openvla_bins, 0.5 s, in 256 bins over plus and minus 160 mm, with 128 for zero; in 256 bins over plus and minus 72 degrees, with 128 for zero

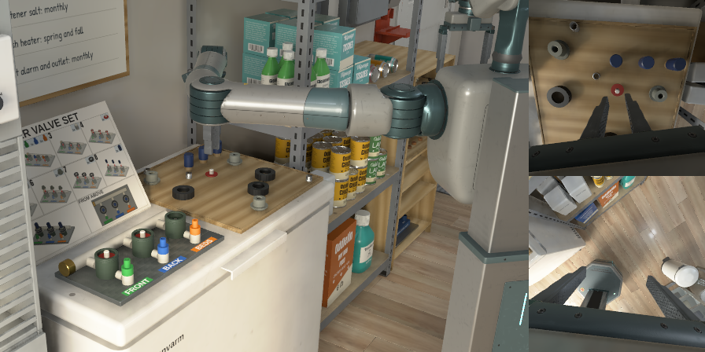R 580 -315 2125, -3 92 39, 97 -6 22, 128. L -150 -82 2064, -3 92 39, 37 -35 86, 34. Base. Camera 1691, 4 -92 -40

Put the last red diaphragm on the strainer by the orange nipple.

128 128 128 128 128 128 255 127 141 134 128 128 128 69 128 128 128
